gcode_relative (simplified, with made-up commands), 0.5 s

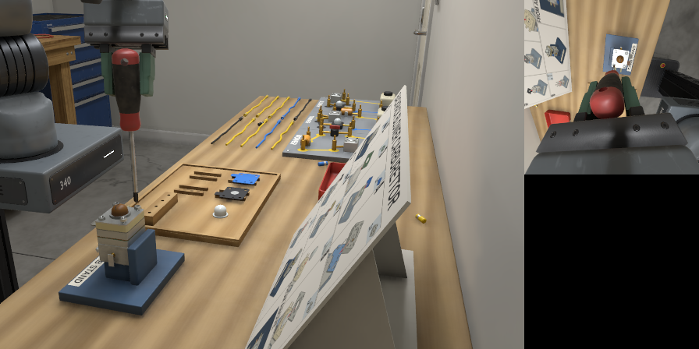R 418 -239 1093, 7 -28 -96, -97 -25 0, 32. Base. Camera 707 -832 1221, -18 92 -36, 98 20 1

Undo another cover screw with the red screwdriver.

G91 G1 X11.5 Y-4.6 Z0.4 A-0.4 B-0.1 C-61.7 S0.0
